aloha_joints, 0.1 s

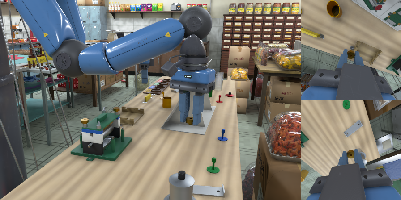R joints 11 26 87 0 -112 -69, 571 -310 1048, 0 0 -100, 85 -52 1, 23. L joints 28 6 105 0 -110 -30, 420 398 989, 0 0 -100, -4 -100 0, 23. Torso joints 830. Base. Camera 491 -929 1273, -3 96 -28, 100 3 1
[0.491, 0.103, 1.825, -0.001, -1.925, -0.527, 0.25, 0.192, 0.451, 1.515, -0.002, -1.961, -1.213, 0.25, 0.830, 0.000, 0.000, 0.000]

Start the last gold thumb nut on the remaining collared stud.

[0.402, 0.006, 1.943, -0.001, -1.947, -0.394, 0.00, 0.192, 0.448, 1.520, 0.000, -1.962, -1.693, 0.00, 0.830, 0.000, 0.000, 0.000]
